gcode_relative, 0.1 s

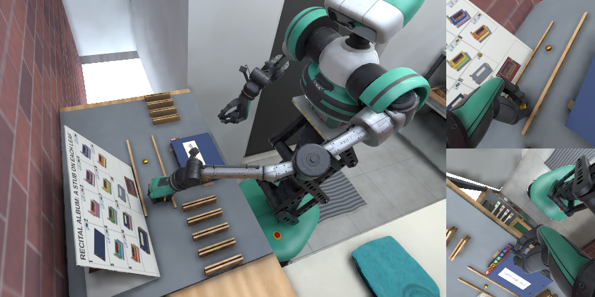R 360 -178 115, 88 0 -47, -47 -5 -88, 12, tips 15 33 124, 24 60 125, 6 60 125, -10 41 66, -22 39 60. L 671 63 27, 0 1 -100, -86 51 0, 10, tips 15 -31 125, 24 -55 125, 6 -57 125, -10 -40 60, -21 -39 54. Base. Camera 757 578 868, -33 -59 -74, -92 38 11

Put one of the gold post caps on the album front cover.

T2 G91 G1 X-0.1 Y0.1 Z2.3 A0.0 B0.0 C0.0 S0.0
T2 M100 (ring) 0.1 -1.0 -1.4
T2 M100 (little) 0.0 -0.5 -1.3
